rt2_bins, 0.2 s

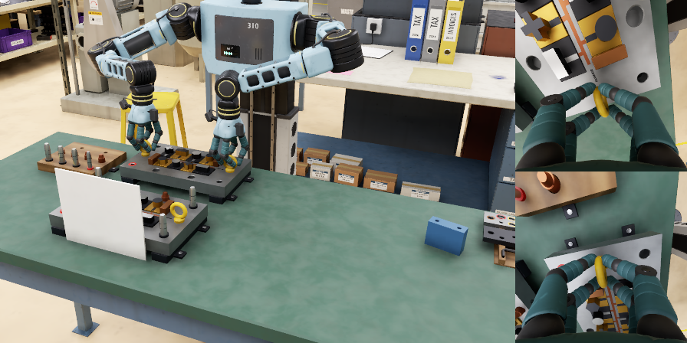R 423 -187 81, 3 -1 -100, -98 22 -3, 4, tips 18 -13 131, 19 7 128, -19 13 131, -19 -5 129. L 423 86 82, 0 0 -100, -93 38 0, 2, tips 19 4 127, 19 -15 130, -19 -3 127, -19 17 130. Base. Camera 1655 651 717, -84 -33 -44, -37 93 1

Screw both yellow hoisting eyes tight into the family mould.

0 128 128 129 128 128 128 255 128 116 134 128 137 133 128 146 139 128 118 135 128 128 128 128 128 128 255 128 135 132 128 110 141 128 115 138 128 147 141 128 128 128
